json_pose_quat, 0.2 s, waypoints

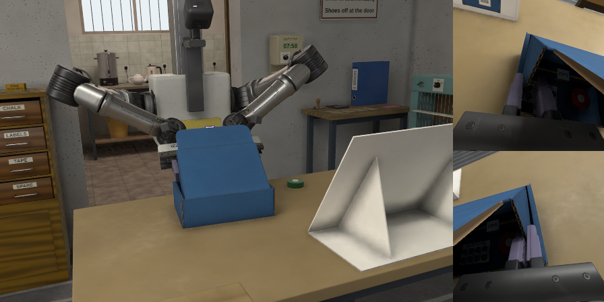R 542 -150 104, 86 -5 -51, -9 -99 -6, 2. L 550 63 104, 86 -2 -51, 1 -100 7, 19. Base. Camera 1599 -323 431, -93 27 -24, 29 96 -3
{"right": {"position": [0.542, -0.150, 0.104], "rotation": [0.004, -0.866, 0.055, -0.497], "gripper": 0.002}, "left": {"position": [0.550, 0.063, 0.104], "rotation": [0.025, 0.868, 0.023, 0.496], "gripper": 0.019}, "base": [0.000, 0.000, 0.000]}

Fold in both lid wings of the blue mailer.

{"right": {"position": [0.543, -0.150, 0.104], "rotation": [0.005, -0.864, 0.056, -0.500], "gripper": 0.000}, "left": {"position": [0.548, 0.063, 0.105], "rotation": [0.026, 0.867, 0.024, 0.497]}}
